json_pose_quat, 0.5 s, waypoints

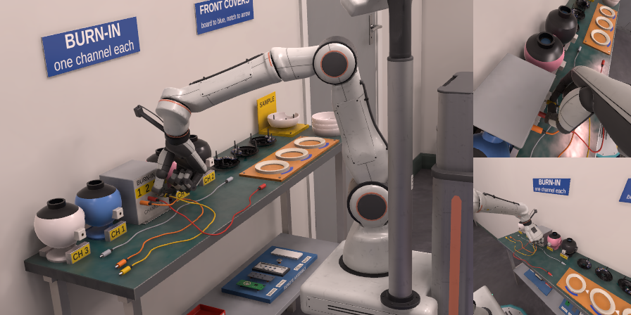R 609 123 852, 29 36 -89, 1 -93 -37, 0, tips 24 53 154, 26 78 156, 9 64 89, -14 61 79, -31 60 73. Base. Camera -492 1557 1537, 49 -82 -31, -87 -49 -7
{"arm": {"position": [0.609, 0.123, 0.852], "rotation": [0.188, -0.971, 0.025, -0.147], "gripper": 0.000, "thumb": [0.024, 0.053, 0.154], "index": [0.026, 0.078, 0.156], "middle": [0.009, 0.064, 0.089], "ring": [-0.014, 0.061, 0.079], "little": [-0.031, 0.060, 0.073]}, "base": [0.000, 0.000, 0.000]}

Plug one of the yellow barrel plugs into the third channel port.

{"arm": {"position": [0.622, 0.123, 0.854], "rotation": [0.187, -0.974, 0.044, -0.121], "thumb": [0.029, 0.078, 0.140], "index": [0.032, 0.053, 0.139], "middle": [0.009, 0.063, 0.089], "ring": [-0.015, 0.062, 0.079], "little": [-0.030, 0.059, 0.073]}}
